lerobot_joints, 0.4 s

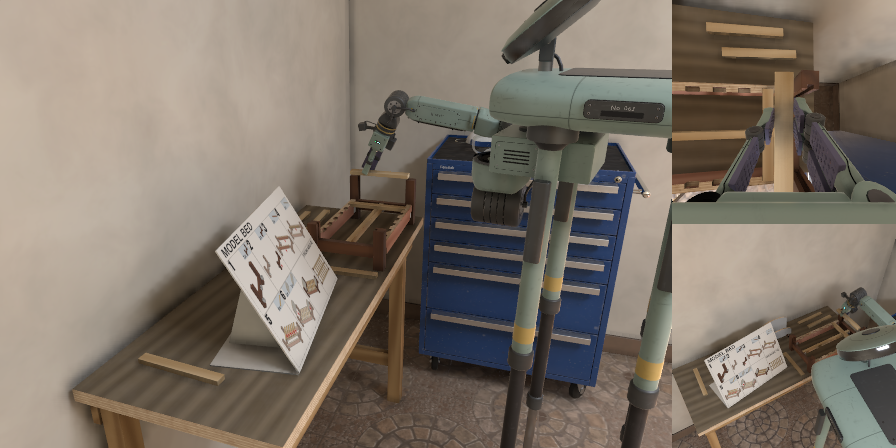R joints 85 104 -78 98 -84 75 2, 752 -289 205, 45 -5 -89, 21 -96 16, 23. Torso joints 620. Base. Camera -106 1187 660, 52 -77 -36, -83 -55 -2
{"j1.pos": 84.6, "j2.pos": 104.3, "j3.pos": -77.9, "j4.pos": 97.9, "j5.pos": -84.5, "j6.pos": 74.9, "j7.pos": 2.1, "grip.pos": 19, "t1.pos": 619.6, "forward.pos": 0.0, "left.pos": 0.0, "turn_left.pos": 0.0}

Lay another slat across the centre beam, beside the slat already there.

{"j1.pos": 84.7, "j2.pos": 102.7, "j3.pos": -82.8, "j4.pos": 110.0, "j5.pos": -91.2, "j6.pos": 70.6, "j7.pos": 13.4, "grip.pos": 0, "t1.pos": 619.6, "forward.pos": 0.0, "left.pos": 0.0, "turn_left.pos": 0.0}
